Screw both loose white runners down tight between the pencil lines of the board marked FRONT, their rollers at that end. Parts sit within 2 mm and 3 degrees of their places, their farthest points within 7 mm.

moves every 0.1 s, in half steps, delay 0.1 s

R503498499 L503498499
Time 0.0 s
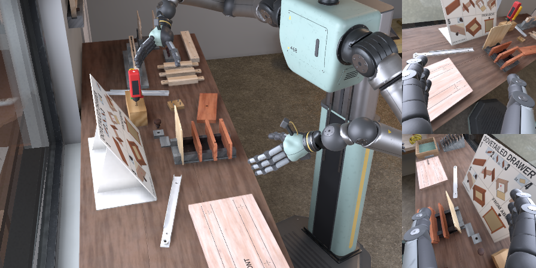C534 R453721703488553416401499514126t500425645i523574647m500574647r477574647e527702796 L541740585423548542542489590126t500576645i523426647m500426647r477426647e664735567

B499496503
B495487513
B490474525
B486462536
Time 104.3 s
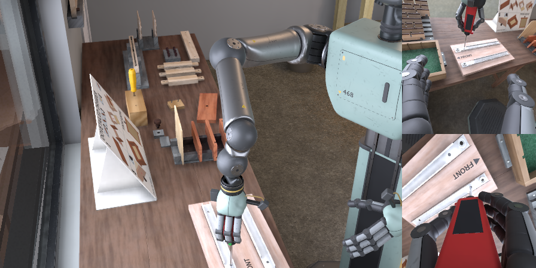C534 R512761522499600502473502404036t500475644i523524647m500529646r477527646e513663590 L588741503416548525522489597126t500576645i523426647m500426647r477426647e712735510

R502506505t500530486i500479492m500490498r500482495
hold
R500508504
hold
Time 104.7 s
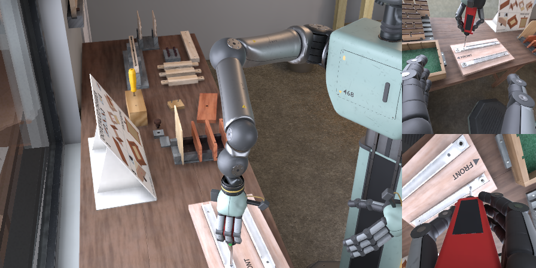C534 R512761522499600501473501404036t500475644i523524646m500529646r477527646e513663590 L589740503416547525522489597126t500576645i523426647m500426647r477426647e712735510

hold
R501508507
hold
R502506505
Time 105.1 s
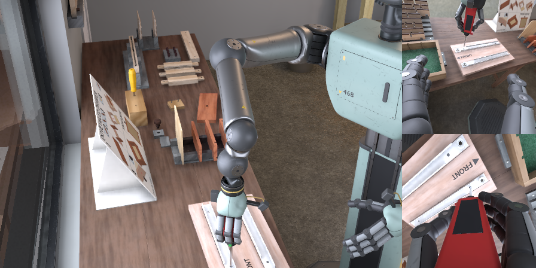C534 R512761522499600501473501404036t500475644i523524646m500529646r477528646e513663590 L589741503416548525522489597126t500576645i523426647m500426647r477426647e712735510

R500508504
R499510506
R501512507
hold
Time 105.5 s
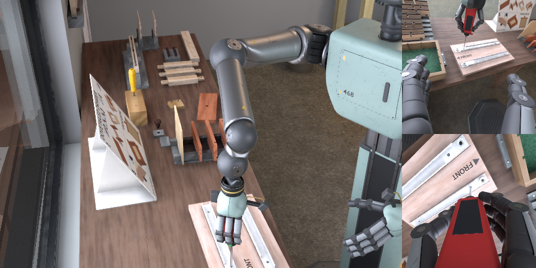C534 R512761522499600501473501404036t500475644i523524646m500529646r477528646e513664590 L589740503416547525522489597126t500576645i523426647m500426647r477426647e712735510

R499514506
hold
hold
hold
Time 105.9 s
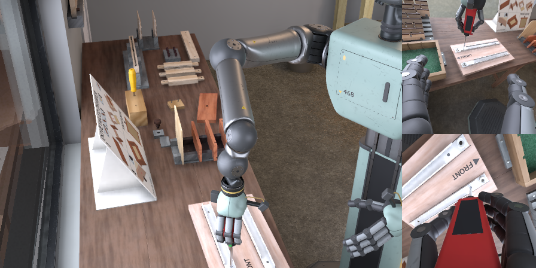C534 R512762522499600501473501404036t500475644i523524646m500529646r477528646e513664590 L589740503416547525522489597126t500576645i523426647m500426647r477426647e712735510

hold
hold
hold
hold
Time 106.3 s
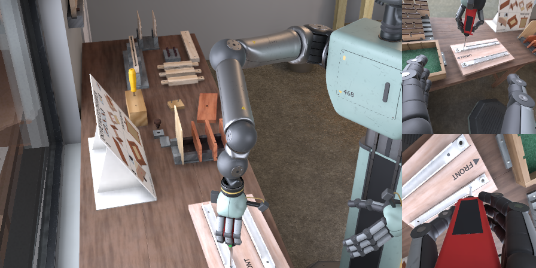C534 R512762522499600501473501404036t500475644i523524646m500529646r477528646e513664590 L589740503416547525522489597126t500576645i523426647m500426647r477426647e712735510

R502510505502502501500
hold
R501512507
R499512506
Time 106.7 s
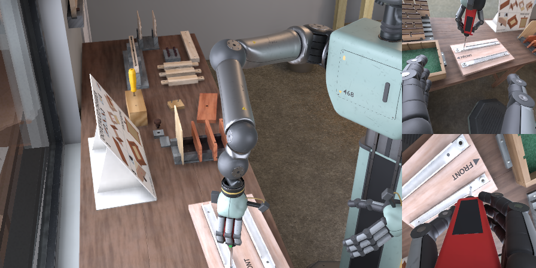C534 R512762522499600501473501404036t500475644i523524646m500529646r477528646e513664590 L589740503416547525522489597126t500576645i523426647m500426647r477426647e712735510

R499512506
R499514506
hold
hold
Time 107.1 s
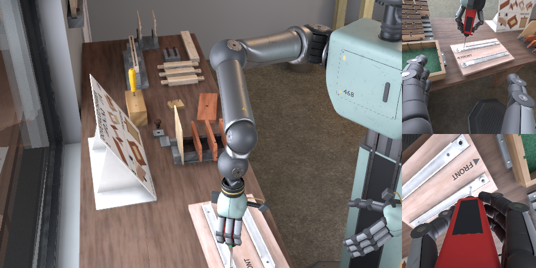C534 R512762522499600501473501404036t500475644i523524646m500529646r477528646e513664590 L589740503416547525522489597126t500576645i523426647m500426647r477426647e712735510

R499514506
R499516506
hold
R501516507
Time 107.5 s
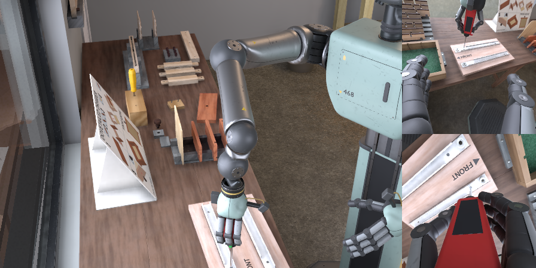C534 R512763522499600501473501404036t500475644i523524646m500529646r477528646e513664590 L589740503416547525522489597126t500576645i523426647m500426647r477426647e712735510

hold
R499518506
hold
Rt500531486i500481495r500481495
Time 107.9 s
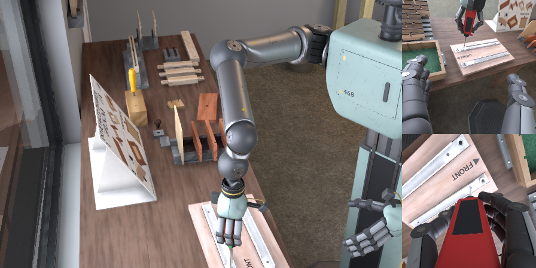C534 R512763522499600501473501404036t500475644i523524646m500529646r477528646e513665590 L589740503416547525522489597126t500576645i523426647m500426647r477426647e712735510

R499518506
hold
R501520507
hold
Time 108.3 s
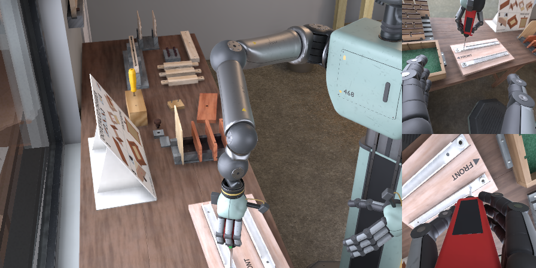C534 R512763522499600501473501404036t500475644i523524647m500529646r477528646e513665590 L589740503416547525522489597126t500576645i523426647m500426647r477426647e712735510

R499520506
R499520506
hold
R499520506
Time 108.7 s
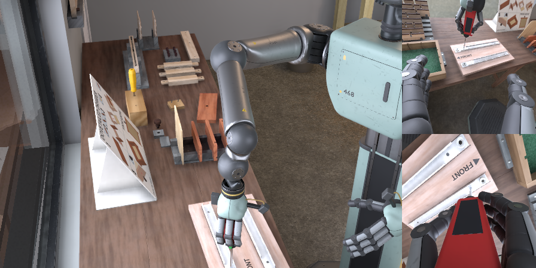C534 R512763522499600501473501404036t500475644i523524647m500529646r477528646e513665590 L589740503416547525522489597126t500576645i523426647m500426647r477426647e712735510

R499520506
R499522506
hold
R499522506
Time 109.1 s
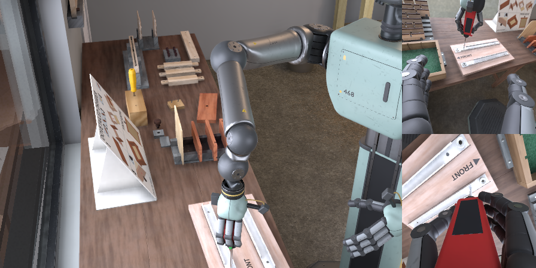C534 R512764522499600501473501404036t500475644i523524647m500529646r477528646e513665590 L589740503416547525522489597126t500576645i523426647m500426647r477426647e712735510

R499522506
hold
R499522506
hold
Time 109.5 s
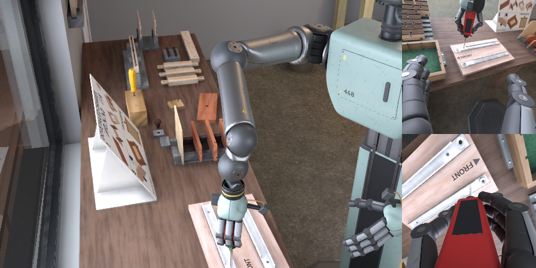C534 R512764522499600501473501404036t500475644i523524647m500529646r477528646e513665589 L589740503416547525522489597126t500576645i523426647m500426647r477426647e712735510

R499524506
hold
hold
R499526506
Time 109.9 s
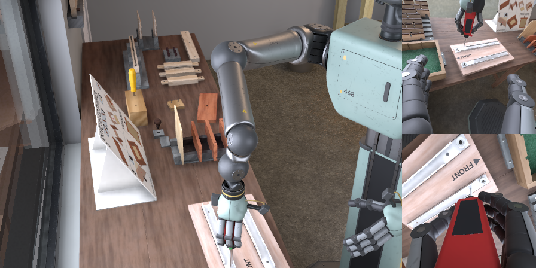C534 R512764522499600501474501403036t500475644i523524647m500529646r477528646e513666589 L589740503416547525522489597126t500576645i523426647m500426647r477426647e712735510

hold
hold
R499526508
R499528508
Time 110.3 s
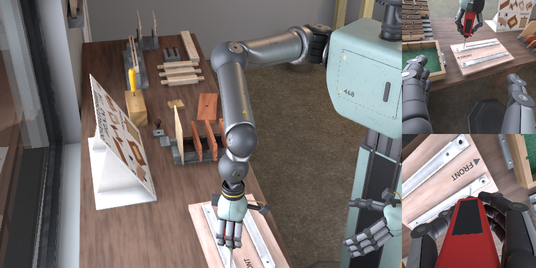C534 R512764521499600501474501404036t500475644i523524647m500529646r477528646e513666589 L589740503416547525522489597126t500576645i523426647m500426647r477426647e712735510

hold
R499528506
R499528506
hold
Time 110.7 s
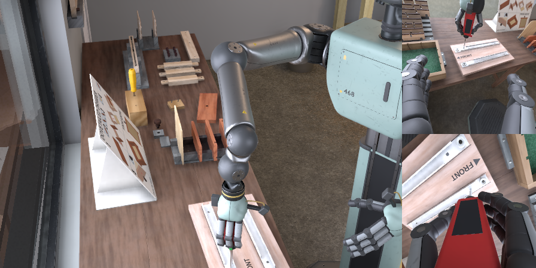C534 R512765522499600501474501403036t500475644i523524647m500529646r477528646e513666589 L589740503416547525522489597126t500576645i523426647m500426647r477426647e712735510

R499528506
R499530508
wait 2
R499532506
hold
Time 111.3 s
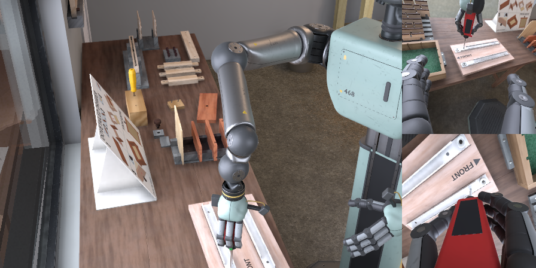C534 R512765522498600501474501403036t500475644i523524647m500529646r477528646e513666589 L589740503416547525522489597126t500576645i523426647m500426647r477426647e712735510

hold
R499512508e500502500
R499488508e498490505
R499464508e499476508
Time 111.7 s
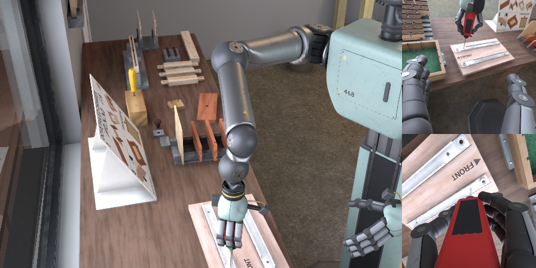C534 R512765522499600502474501403036t500475644i523524647m500529646r477528647e513665589 L589741503416547525522489597126t500576645i523426647m500426647r477426647e712735510

R498438510498504499500
R489426524491504500500
R474434543484508502500
R452454568478510501500
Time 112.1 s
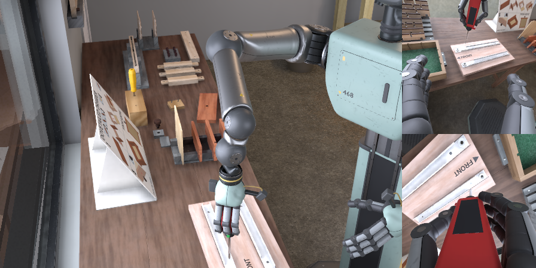C534 R510753525499600497471497404037t500475644i523524647m500529646r477528647e511659595 L589740502416547525522489597126t500576645i523426647m500426647r477426647e712735510

R433470586471514502500e441498653
R429480595466516502500e451508673
R433480597464514502500e469518679
R440480591466512502500e487528672
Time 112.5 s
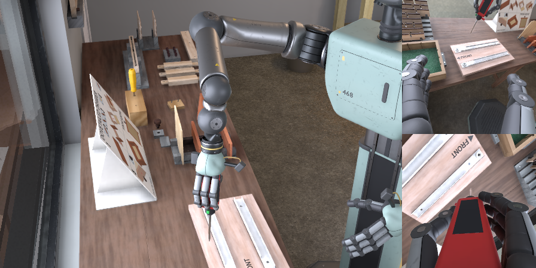C534 R496747542496597476462476411037t500475644i523524647m500529646r477528647e499657627 L588740503416548525522489597126t500576645i523426647m500426647r477426647e712735510

R441480583469514501500e503532655
R454486565476512500500e512526615
R467490544484508502500
R484494521
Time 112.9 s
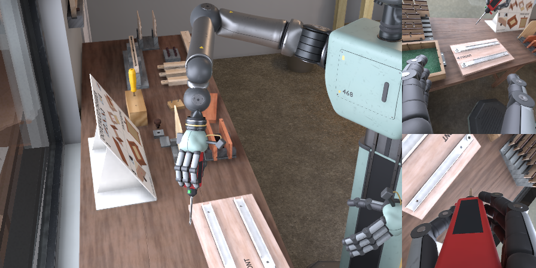C534 R485744558492590456455458421037t500475644i523524647m500529646r477528647e499663659 L588740503416548525522489597126t500576645i523426647m500426647r477426647e712735510

R497498507497500501500
hold
hold
hold
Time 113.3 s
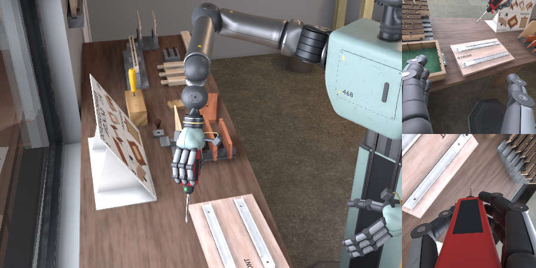C534 R484744559491589454455456422037t500475644i523524647m500529646r477528647e500665665 L588740503416548525522489597126t500576645i523426647m500426647r477426647e712735510

hold
B499497500
B495489500
B490476499
B485464499
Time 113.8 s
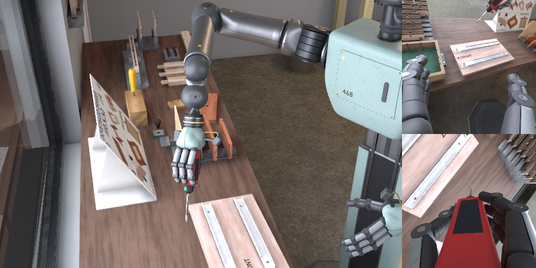C534 R484744560491589455455456422037t500475644i523524647m500529646r477528647e500665666 L588741504416547525522488597126t500576645i523426647m500426647r477426647e712735512

B481454499
B477446498
B476442498
B476443498
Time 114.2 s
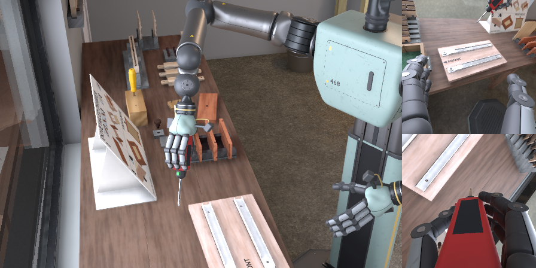C534 R477744581491589455455456423037t500475644i523524647m500529646r477528647e493665687 L581740524416548525523489597126t500576645i523426647m500426647r477426647e705735531

B477446498
B479450498
B483458499
B486467499
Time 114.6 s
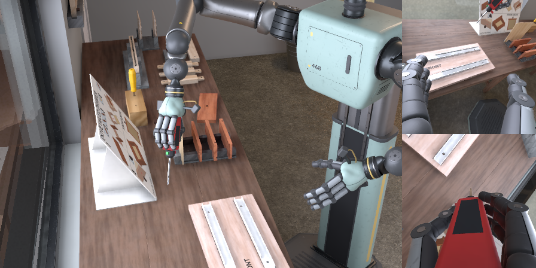C534 R468744607491588454454456423037t500475644i523524647m500529646r477528647e485665711 L571740549416548526523489597126t500576645i523426647m500426647r477426647e696735554

B491479499
B496491500
hold
hold
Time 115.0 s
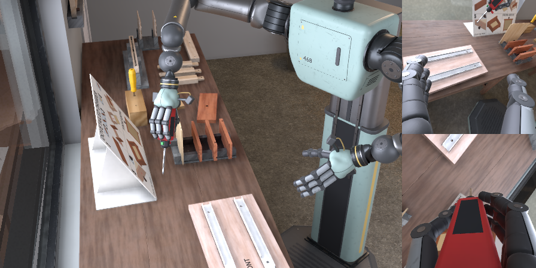C534 R464744618491588454454455423037t500475644i523524647m500529646r477528647e482665722 L567740560416548526523489597126t500576645i523426647m500426647r477426647e692735565

hold
hold
hold
hold
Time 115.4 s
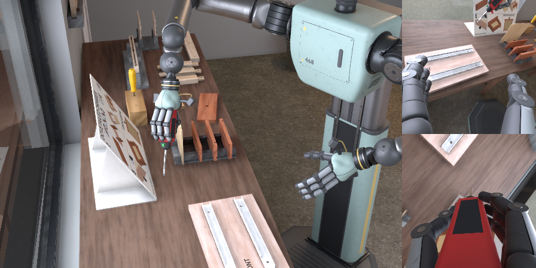C534 R465744616491589455454456423037t500475644i523524647m500529646r477528647e482665721 L568741558416548526523489597126t500576645i523426647m500426647r477426647e692735564

Ri500480493
hold
hold
R498490523497504503500
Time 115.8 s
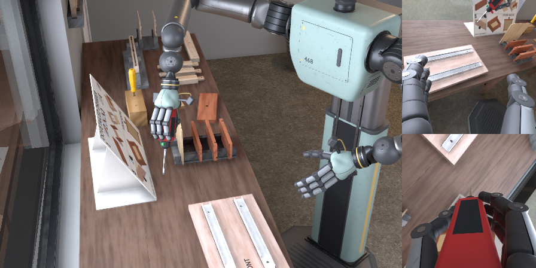C534 R464744617491589454454456423037t500475644i523524647m500529646r477528647e482665722 L568740559416548526523489597126t500576645i523426647m500426647r477426647e692735565

R493484550492508508500
R485478577489512510500
R482474595487514514500
R480470605486516516500
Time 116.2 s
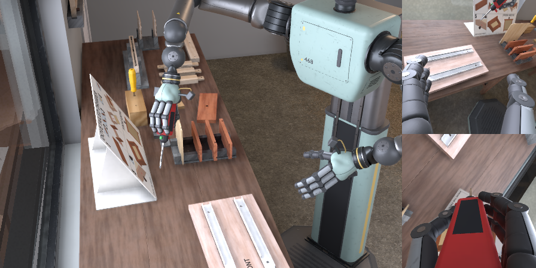C534 R463742625484586451452450428037t500475644i523524647m500529646r477528647e486668734 L568740559416548526523489597126t500576645i523426647m500426647r477426647e692735565

R480470605484518517500
R480472603485518515500
R479470607486518516500
R480470605486518516500e606562582
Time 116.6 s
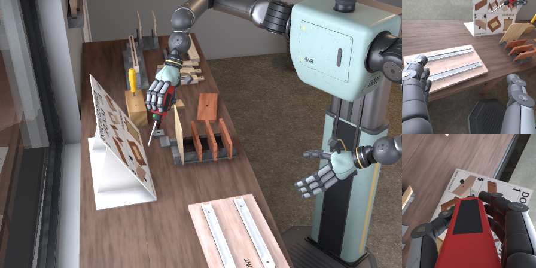C534 R458736648468577444450437441037t500475644i523524647m500529646r477527647e503679759 L568740559416548526523489597126t500576645i523426647m500426647r477426647e692735565

R481472606486518516500e611566569
R483476606488516512500e608562553
R485480607491516509500e601550539
R491488608497516503500e588536528
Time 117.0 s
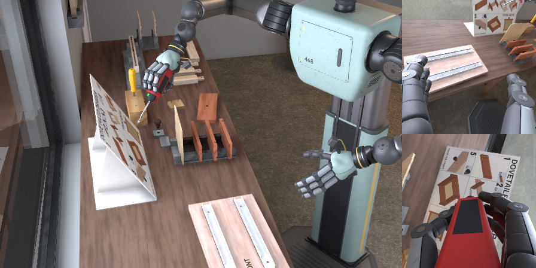C534 R453730670453567442451426454036t500475644i523524647m500529646r477527647e527692774 L568740559416548526523489597126t500576645i523426647m500426647r477426647e692735564

R496496608503514497500e570522520
R500504607508512492500
R504510605512512488500
R510518605518510480500
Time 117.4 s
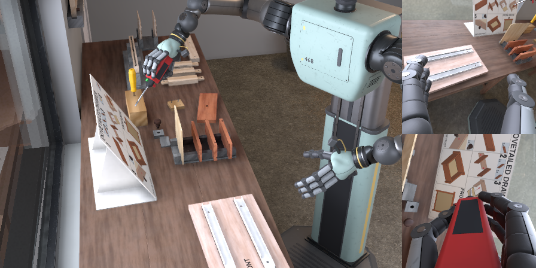C534 R451729691448566446447425459036t500475644i523524647m500529646r477527647e544698779 L568740559416548526523489597126t500576645i523426647m500426647r477426647e692735564

R513522604522508475500
R514526601523508473500e500432511
R514528596523508473500e500404511
R516530597526508472500e489400504
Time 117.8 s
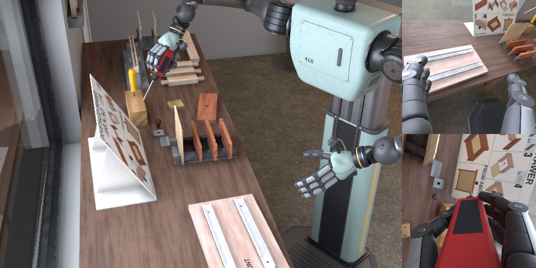C534 R454736717458582461432443454036t500475644i523524647m500529646r477527647e547689781 L568740559416548526523489597126t500576645i523426647m500426647r477426647e692735564

R517530600526508472500e481404494
R516530601524506471500e476408489
R515530599524506471500e465412480
R515528599526508472500e457422474
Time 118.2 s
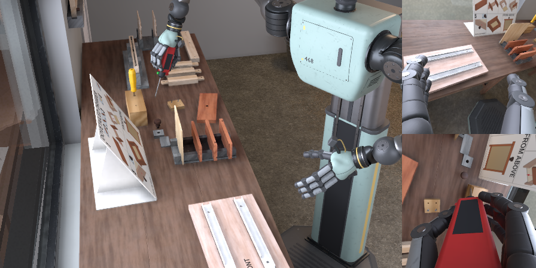C534 R457743739475594478420467450036t500475644i523524647m500529646r477527647e544669781 L568741559416548526523489597126t500576645i523426647m500426647r477426647e692735564

R515532599526508472500e449440471
R516536592523506473500e446468474
R514538583521506477500e445474471
R510540551513504486500e461488480
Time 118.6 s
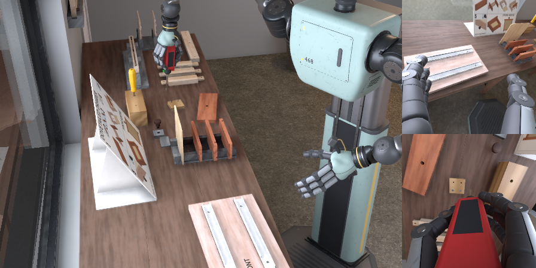C534 R460751760495600496413493450036t500475644i523524647m500529646r477527647e534656775 L568740559416548526523489597126t500576645i523426647m500426647r477426647e692735564

R507536518
R505520502502500501500
R505504498
hold
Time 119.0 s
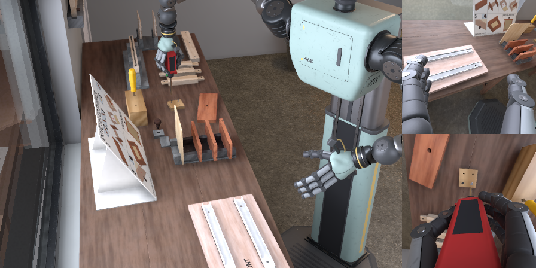C534 R461759767501600502412502452036t500475644i523524647m500529646r477527647e528656772 L568740559416548526523489597126t500576645i523426647m500426647r477426647e692735565

hold
R502496501
hold
R503500497
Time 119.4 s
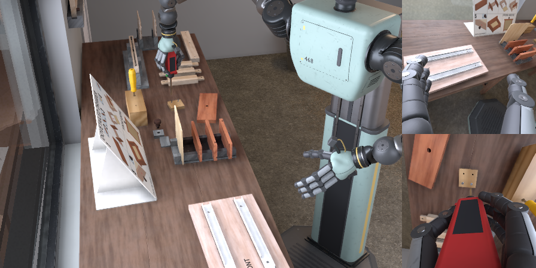C534 R461759767501600502412502452036t500475644i523524647m500529646r477527647e528656772 L568740559416548526523489597126t500576645i523426647m500426647r477426647e692735564

R505506494
R503510493
R503512493
R503510493
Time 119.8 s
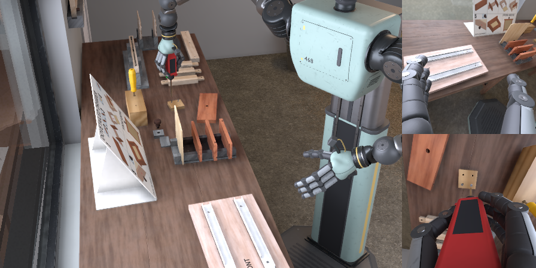C534 R462761766501600502412502452036t500475644i523524647m500529646r477527647e527656772 L568740559416548526523489597126t500576645i523426647m500426647r477426647e692735564

R504506495
R503504499
R503504499
R503504499
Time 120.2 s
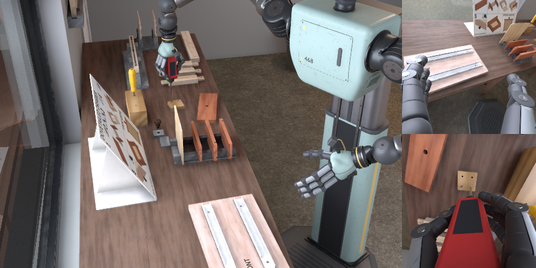C534 R461764766501600502412502452036t500475644i523524647m500529646r477527647e527657772 L568740559416548526523489597126t500576645i523426647m500426647r477426647e692735564

R504504500
R504504500
R504506500
R503506499
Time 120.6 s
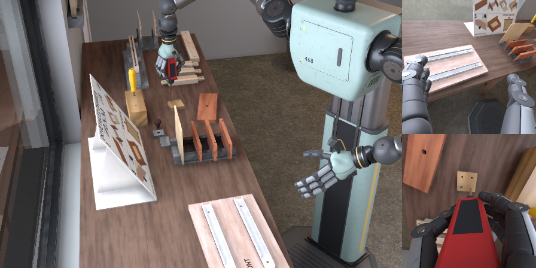C534 R462765765501600502412502452036t500475644i523524647m500529646r477527647e526658772 L568740559416548526523489597126t500576645i523426647m500426647r477426647e692735564

R502504501
R502500501
R502494501
R502484501
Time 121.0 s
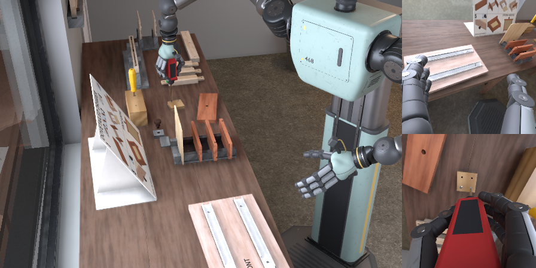C534 R462765765500600502412501452036t500475644i523524647m500529646r477527647e526658772 L568740559416548526523489597126t500576645i523426647m500426647r477426647e692735564

R502476501
R504470500
R504468500
R503468499
